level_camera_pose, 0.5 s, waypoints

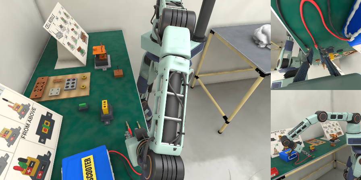R -14 536 293, -24 71 66, -94 0 -34, 25. Base. Camera 585, -1 71 70, 100 1 0
R497634323476571566406500466025 B500500500

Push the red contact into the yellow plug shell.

R494641329476571566406500465019
